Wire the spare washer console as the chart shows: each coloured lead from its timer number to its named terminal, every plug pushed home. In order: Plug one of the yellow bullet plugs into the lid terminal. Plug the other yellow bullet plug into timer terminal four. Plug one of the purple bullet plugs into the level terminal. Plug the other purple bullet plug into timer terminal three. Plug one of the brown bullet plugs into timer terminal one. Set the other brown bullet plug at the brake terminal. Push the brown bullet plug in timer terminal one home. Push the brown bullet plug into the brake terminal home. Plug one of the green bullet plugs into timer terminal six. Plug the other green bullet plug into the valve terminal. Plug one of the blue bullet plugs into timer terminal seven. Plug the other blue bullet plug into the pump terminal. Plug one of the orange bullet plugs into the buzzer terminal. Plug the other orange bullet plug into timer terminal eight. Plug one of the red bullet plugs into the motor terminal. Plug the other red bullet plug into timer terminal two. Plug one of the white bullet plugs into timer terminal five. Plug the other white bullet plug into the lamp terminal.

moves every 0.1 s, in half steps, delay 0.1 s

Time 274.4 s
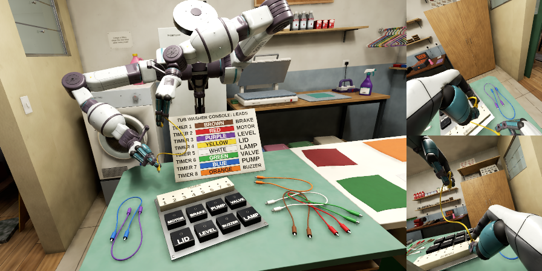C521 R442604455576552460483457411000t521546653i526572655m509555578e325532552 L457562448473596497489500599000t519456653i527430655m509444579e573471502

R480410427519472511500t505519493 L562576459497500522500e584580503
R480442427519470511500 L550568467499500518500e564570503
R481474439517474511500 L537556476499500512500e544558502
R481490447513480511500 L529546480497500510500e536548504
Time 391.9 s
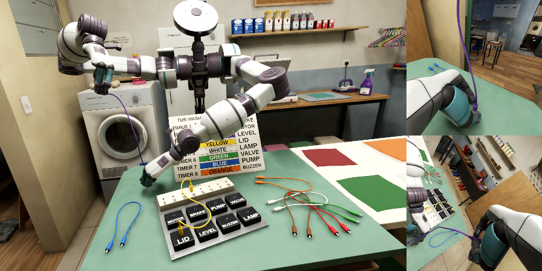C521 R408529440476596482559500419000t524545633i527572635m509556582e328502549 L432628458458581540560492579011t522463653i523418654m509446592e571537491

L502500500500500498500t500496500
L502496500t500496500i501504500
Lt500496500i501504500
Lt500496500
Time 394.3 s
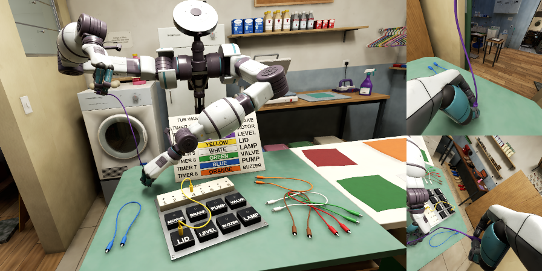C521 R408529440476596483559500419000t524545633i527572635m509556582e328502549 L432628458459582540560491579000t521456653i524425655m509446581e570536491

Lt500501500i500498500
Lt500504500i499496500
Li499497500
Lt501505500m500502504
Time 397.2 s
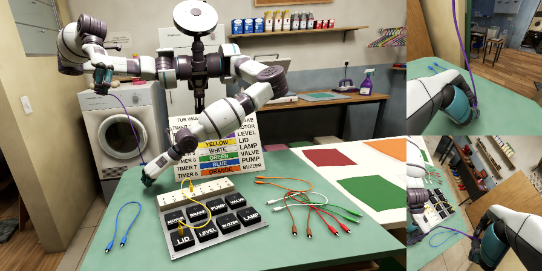C521 R408529440476596482559500419000t524545633i527572635m509556582e328502549 L433628458459582540560491579000t521456652i524429654m509446585e571537491

hold
Lt503482494m500500496
R498506502 L500498500
R496520504502502496500 L502494500m500499498
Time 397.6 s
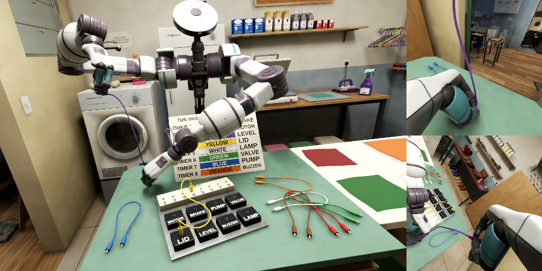C521 R408529440476596483559500419000t524545633i527572635m509556582e328502549 L433628458459582540560491579000t521456653i524429654m509446581e570537491

R491544510504502492500 L504488500
R483570517507504490500 L506482500
R479592521509504488500 L510470503
R481604523511504485500t500503500i501496498 L516456503e520464501
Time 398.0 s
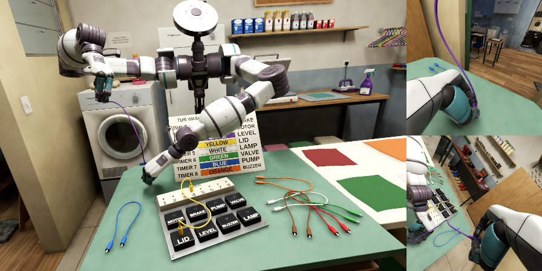C521 R407538442480597486558500418000t524545633i527572635m509556582e326507553 L434626458459582540560491579000t521456653i524429654m509445579e572535491

R485610523511506485500 L522442503498498498500e526448503
R489612521509506486500 L526428505498496498500e530440506
R497614522507504486500 L528416505496494496500e532428508
R503614520507502488500t501504498m500500499 L530408508496490494500e533420512
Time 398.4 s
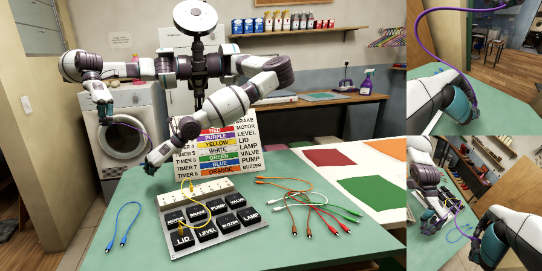C521 R403562447490599494554500416000t524544634i527572635m509556582e322515560 L438614459459583539559492581000t521456653i524429654m509445579e577525492

R511612517504502492500t501505498i501495498 L526402509494484492500e531418514
R517612513504502494500i501494497m500500498 L524400509491480489500e525418515
R525614511502502494500t501506497m500500498 L521400513489474485500e513422515
R530608510500502496500t501507497i501493497 L517396513489470481500e501412516
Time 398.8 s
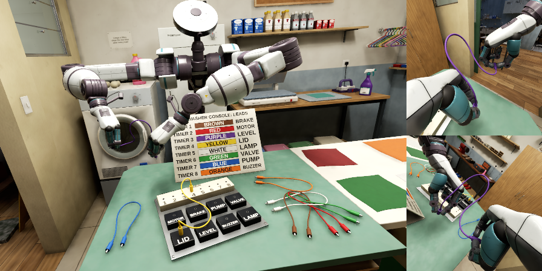C521 R407590451497600499553501415000t524545634i527572635m509556580e322519560 L445591460460588527546493588000t521456653i524429654m509445579e585504496

R533610514500502496500 L513398513489468477500e479404513
R539608514i501493496 L505396512489466475500e461390514
R543604516500500498500 L497400512491464473500e439390513
R547592515 L490400507491464473500e421388516
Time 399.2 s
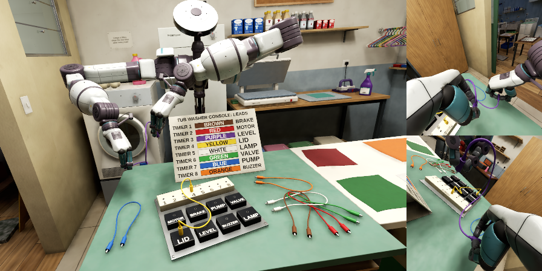C521 R414611454499600500552500415000t524545634i527571635m509556579e324521554 L448572462468594513525495597000t521456653i524429654m509445579e582488498

R543578514e521514451 L484414507493464474500e409396517
R533554512 L478420505495468474500e401410519
R524530505 L476432503497474478500e411426519
R514522507 L480460503499482484500
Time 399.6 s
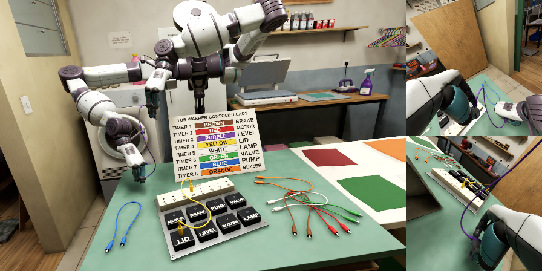C521 R423627456500600500552500415000t524545634i527571635m509556579e328523544 L446552462483599501499499600000t521456653i524429654m509445579e565466502

R508508500i501494497 L486476501499488490500
Rt501504499i501496498m500500499
Rt501503499i501497498m500500501
hold
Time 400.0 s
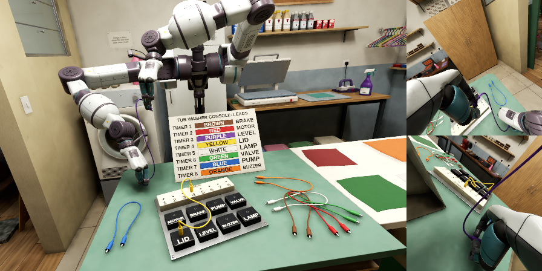C521 R424630457500600500552500415000t524545634i527572635m509556579e329524542 L443546462491600499489500599000t521456653i524429654m509445579e555460504

Rm500500502
hold
Rt500501499i500498499
Rt499500500i500500501m500500499
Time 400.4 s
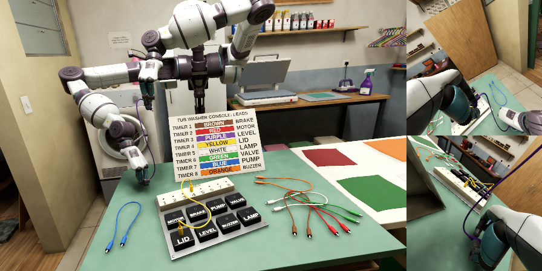C521 R425630457500600500552500415000t524545634i527572635m509556581e329524542 L443546462491600499489500599000t521456653i524429654m509445579e555460504

Rt500499500i500501500
hold
Rt501497500i500503500m500499502
Rt500495500i499505500m500499506
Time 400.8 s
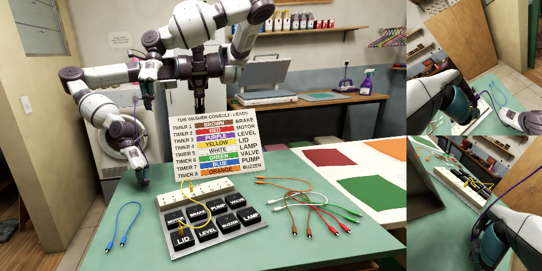C521 R425630457500600500552500415000t524544634i527573635m509556580e329524542 L443546462491600499489500599000t521456653i524429654m509445579e555460504

Rt500492500i499508500m500500507
Rt500490500i498510499m500500508
Rt500492501i499507500m500500507
Rt500496499
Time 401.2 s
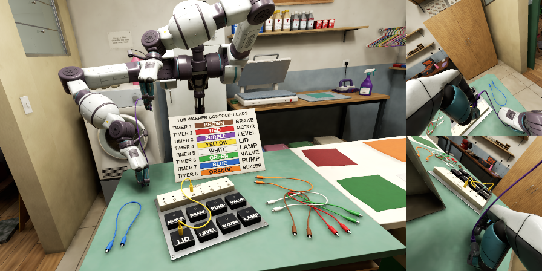C521 R424630457500600500552500415011t524536634i526581635m509555587e329524542 L443546462491600499489500599000t521456653i524429654m509445579e555460504

Rm500500503
hold
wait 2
R498500500 L500496500
R494498498 L500492500
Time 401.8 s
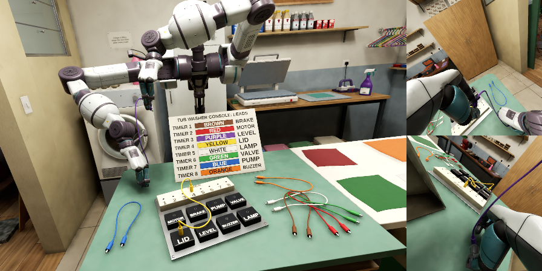C521 R424630457500600500552500415017t524532633i526584635m509554593e329524542 L443546462491600499489500599000t521456653i524429654m509445579e555460504

R486492493 L500488500
R479486487 L500488500
R465478484502506496500 L500488500
R445468481504514492500 L500490500
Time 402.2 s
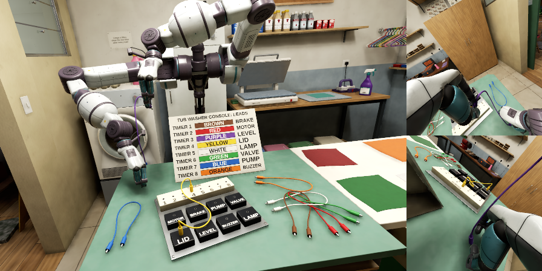C521 R421628455500600500552500414017t524532633i526584635m509554593e328523545 L443543462491600499489500599000t521456653i524429654m509445579e556459504

R433460488507528486500 L500490500
R430456502509544478500 L498488502
R435460517509552472500 L498490502
R444466527508554470500 L500496502t504481493i503518493m500499500
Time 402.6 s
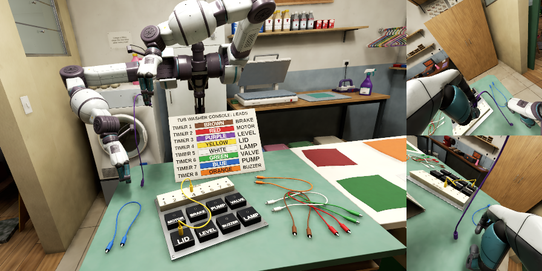C521 R407619454514599504528500404017t524532633i526584635m509554593e322523561 L443541462491600499489500599000t521456653i524429654m509445579e556458505

R456476538504556470500
R467484548500556470500
R479494557498552472500
R492504566495548474500e493514590
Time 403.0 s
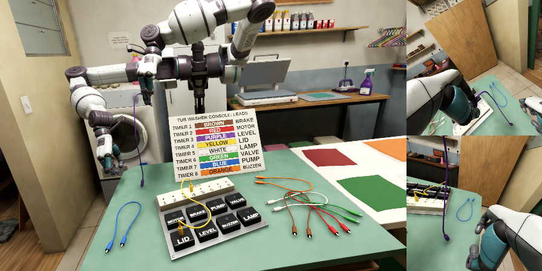C521 R400614461534594497492500400017t524532633i526585635m509554593e319525577 L443541462491600499489500599000t522456652i524429654m509444579e556459505

R501506558495538480500e496512568 Le498496502
R504506542495526486500e498506542
R505502520496514492500
hold
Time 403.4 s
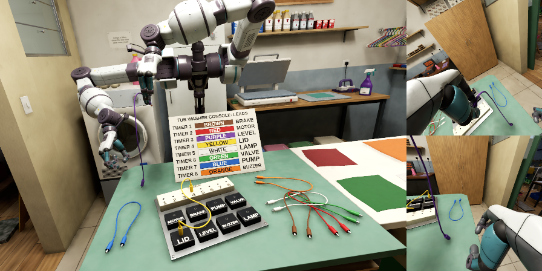C521 R400614472546587482464499407017t524532633i526585635m509554593e318526592 L443540462491600498489501599000t522456652i524429654m509444579e556458505

hold
hold
hold
hold
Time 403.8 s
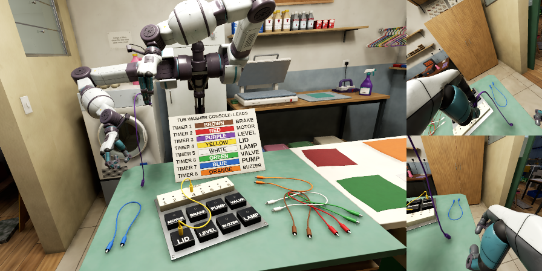C521 R400615473547586481462500407017t524532633i526585635m509554593e318527592 L443541462491600499489500599000t522456652i524429654m509444579e556458505

Rt500498504i499503505
R500500500t501488514i497515515
Rt501474520i496532518
Rt499464515i498536511
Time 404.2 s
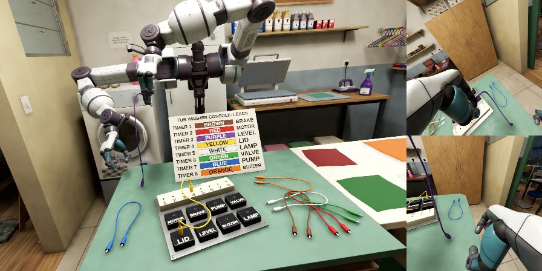C521 R400615473547586481462500407023t524528639i524590643m509554593e317527592 L443541462491600499489500599000t522456652i524429654m509444579e556458505

Rt497467505i499527502
hold
hold
Rt499497499
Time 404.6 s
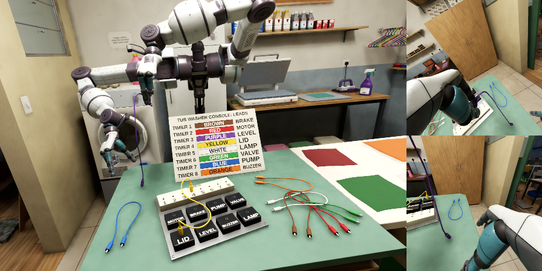C521 R400615473547586481462500407082t522489653i521629653m509554593e317527592 L443541462491600499489500599000t522456652i524429654m509444579e556458505

hold
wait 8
Rt500504501i500499500
R504502498498502500500t500509501i500496501
R506502496496504502500t500511501i500494501
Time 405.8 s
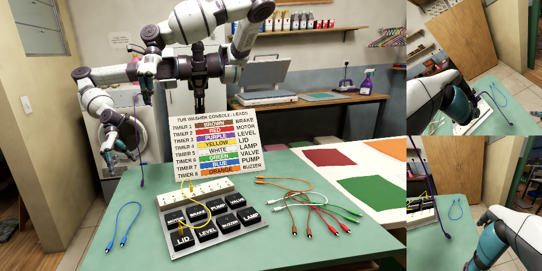C521 R400615473547586481462500407083t522487652i521627654m509554593e317527592 L443541462491600499489500599000t522456652i524429654m509444579e556458505

R508504496496506502500t500512501i500494500e499496482
R508504496496506502500t500511500i500494499e499492480
R508504494496504502500t500511500i500496498
R508504494496504502500t500511500
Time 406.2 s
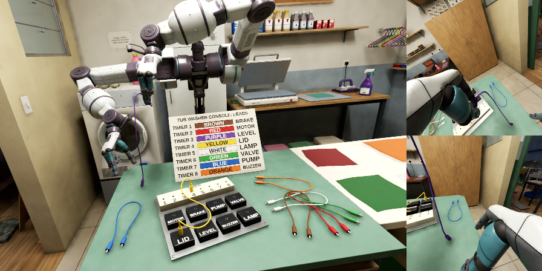C521 R402616472545586476459497409060t522503653i522613657m509554593e318526588 L443541462491600499489500599000t522456652i524429654m509444579e556458505

R517508491494508502500t500511500i500497499
R525512487490512503500t500511500i500493500
R527514485490512505500t500510500i500490500
R529514486490512505500t500509500i500489500
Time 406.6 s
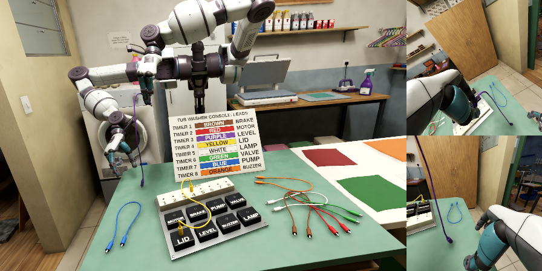C521 R405617470542586470454492412046t522515653i522609655m509554593e318526582 L443541462491600499489500599000t522456652i524429654m509444579e556458505

R529514486488514505500t500508500i500490500
R527514487488512503500t500508500i500490500e516510431
R525512487492508504500t500508500i501489500e515514443
R521512487496506504500t500502500i501489500e515514451
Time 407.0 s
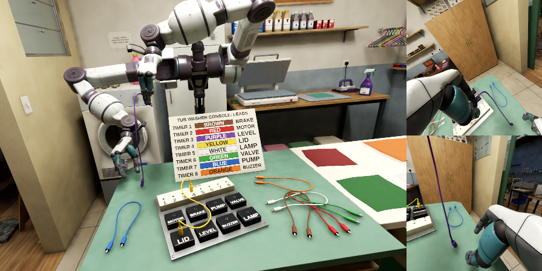C521 R410620467536584459446483417029t522526653i522595655m509554593e321527567 L443541462491600499489500599000t522456652i524429654m509444579e556458505

R521510487496506502500t499502500i500495500
R521514489496506502500t500499500i500499500
R521514487496504502500t500504499i500497499m500500499
R519512487498504502500t500501500i500498500m499500500
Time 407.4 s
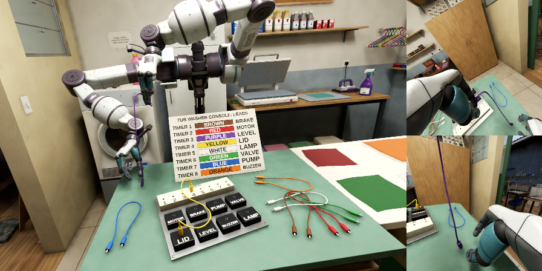C521 R415623463533583454443479421021t521529653i522587655m509554593e324530555 L443541462491600499489500599000t522456652i524429654m509444579e556458505

R517508491t500501500i500499500
R510506493t500504499i500496499m500500499e507514486
R508504494t500501500i500499500m500500501
R506506496t500504499i500496499m500500499
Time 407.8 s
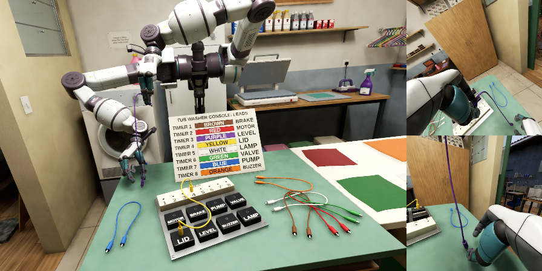C521 R418625461532583453442478422017t522531653i523584654m508554592e326532551 L443541462491600499489500599000t522456652i524429654m509444579e556458505

R506504494498500500500t501507499i501493499m500500496
R506506496t500499500i500501500m500500501
R506504496i499504501m500500502
Rt499495501 Lt502482494i503519493
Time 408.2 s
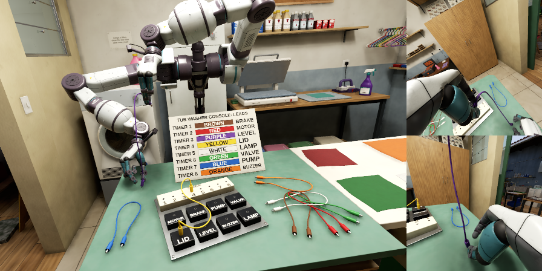C521 R420626460531582453442478422010t522537652i523579654m508554590e327534549 L443541462491600499489500599000t522456652i524429654m509444579e556458505

R502502498
R502502500
R504502500
hold
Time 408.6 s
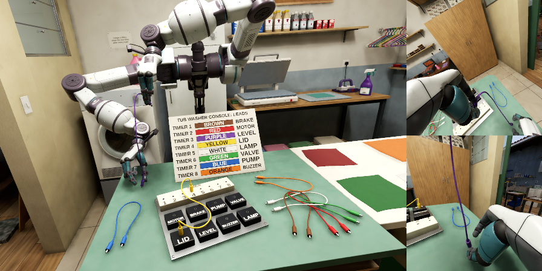C521 R420626460531582453442478422017t521531653i523584655m508554593e327534548 L443541462491600499489500599000t521456652i524429655m509444579e556458505

R502500498
R500500498
hold
hold
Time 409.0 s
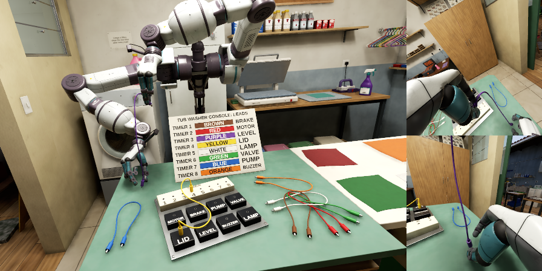C521 R421627460531582453442478422017t521531653i523584655m508554593e328534547 L443541462491600499489500599000t521456652i524429655m509444579e556458505

R508500494500500502500
R517500489
R515500491502500502500
hold
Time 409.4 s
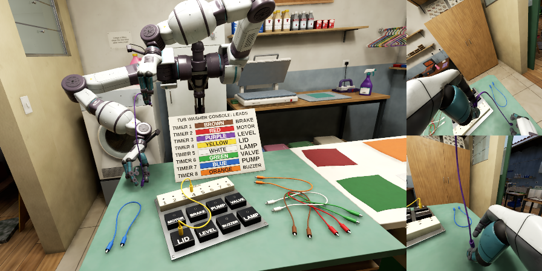C521 R423627458531583453442477422017t521531653i523584655m508554593e329535545 L443541462491600499489500599000t521456652i524429655m509444579e556458505

hold
hold
hold
hold
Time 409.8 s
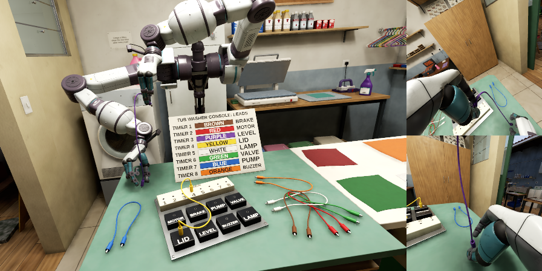C521 R423626458530583454442477422017t521531653i523584655m508554593e329535544 L443541462491600499489500599000t521456652i524429655m509444579e556458505

hold
R500500500
hold
hold
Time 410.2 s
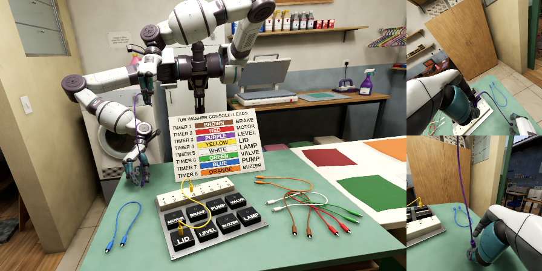C521 R423626458530583454442477422017t521531653i523584655m508554593e329535544 L443541462491600499489500599000t521456652i524429655m509444579e556458505

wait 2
R500500502t500503500i500498500
Rt500505500i500496500
Rt500505500i501495500
Rt500504500i501495500
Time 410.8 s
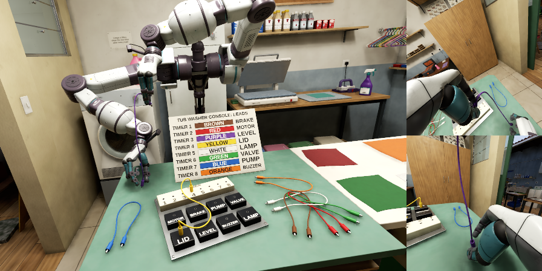C521 R423626458530583454442477422014t521534653i523583655m508554593e329535544 L443541462491600499489500599000t521456652i524429655m509444579e556458505

Rt500504500i501495500
Ri500496500
Rt500504500i500496500
Rt500504500i500496500
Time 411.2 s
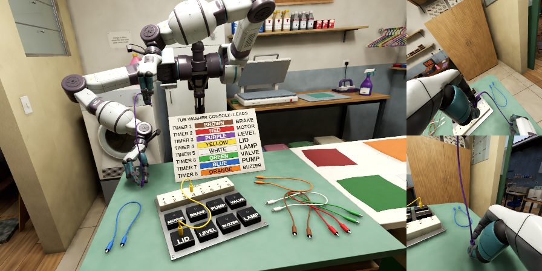C521 R423626458530583454442477422006t522539653i524576655m508554593e329535544 L443541462491600499489500599000t521456652i524429655m509444579e556458505

Rt500504500i501495500
Rt500504500i501495500
Rt500501500i500499500
Rt500508497i501493497m500500498
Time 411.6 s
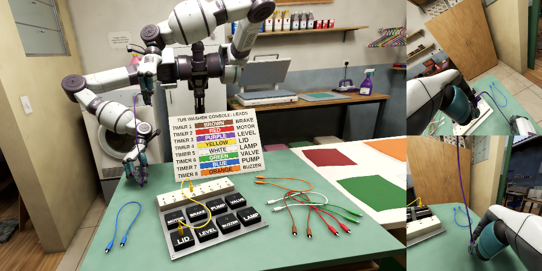C521 R423626458530583454442477422001t522542653i524572655m508554593e329535544 L443541462491600499489500599000t521456652i524429655m509444579e556458505

Rt501515495i502485494m500499496
Rt502520493i503481492
Rm500500496
Rm500500496
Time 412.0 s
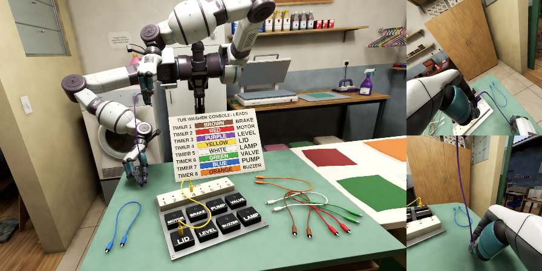C521 R423626458530583454442477422000t521544653i524571654m508554589e329535544 L443541462491600499489500599000t521456652i524429655m509444579e556458505

Rm500500496
Rm500500496
hold
Rm500500496
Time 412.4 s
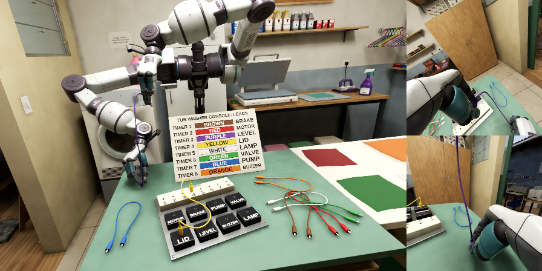C521 R423626458530583454442477422000t521544653i524571654m509554584e329535544 L443541462491600499489500599000t521456652i524429655m509444579e556458505

Rt502514495i502486495m500500498
Rt501505499i501495499m500500501
Rt500499500i500501500
hold
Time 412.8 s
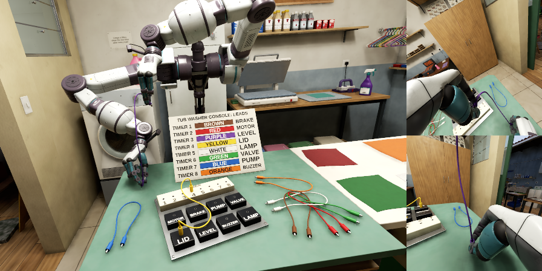C521 R423626458530583454442477422000t521544653i524571654m509554582e329535544 L443541462491600499489500599000t521456652i524429655m509444579e556458505

Rt500499500
Ri500501500
Rt500497500i499503500
hold
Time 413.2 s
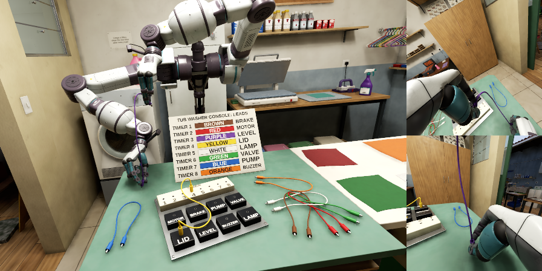C521 R423626458530583454442477422001t521542653i524573654m509554584e329535544 L443541462491600499489500599000t521456652i524429655m509444579e556458505

Rm500500501
Ri500502500m500499504
Ri500502500m500498505
Rt501499500i500502500m500499504
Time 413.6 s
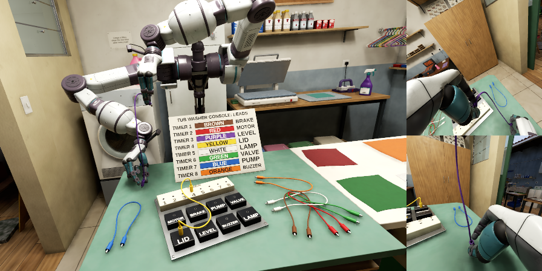C521 R423626458530583454442477422005t521539653i524576654m509553586e329535544 L443541462491600499489500599000t521456652i524429655m509444579e556458505

Rt500499500m500500503
R502500500m500501503
Ri500501500
Rm500501502
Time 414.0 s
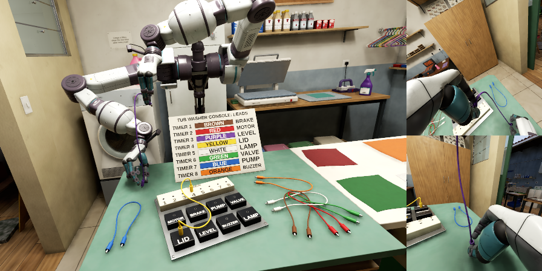C521 R423626458530583454442477422006t521538653i524578654m509553590e329535544 L443541462491600499489500599000t521456652i524429655m509444579e556458505

Rm500501502 Lt504482494
hold
hold
Ri499501500
